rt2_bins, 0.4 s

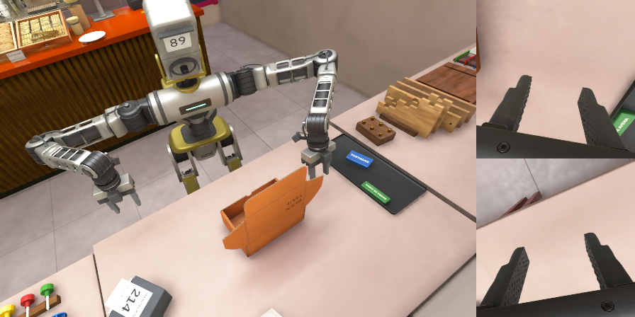R 300 -330 136, 0 0 -100, 0 100 0, 60. L 440 323 99, 20 3 -98, -19 98 0, 51. Base. Camera 917 -79 829, -67 17 -72, 36 93 -12

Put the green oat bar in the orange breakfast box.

0 128 128 128 128 128 128 116 160 197 121 131 114 128 148 128 128 128
